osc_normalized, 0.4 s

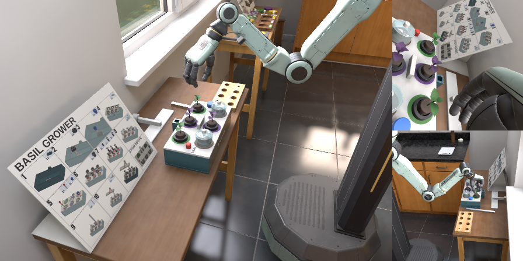R 623 178 181, 12 -13 -98, 52 85 -5, 35, tips 20 29 149, 31 83 150, 8 82 150, -13 49 79. Base. Camera 281 1179 730, 27 -75 -60, -94 -33 -1

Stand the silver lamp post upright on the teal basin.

[0.349, -0.201, -0.160, 0.072, 0.147, 0.296, 0.49, 0.000, 0.009, 0.000, -0.001, -0.016, 0.000, -0.003, -0.006, 0.000, 0.000, 0.000, 0.000, 0.000, 0.000, 0.000]
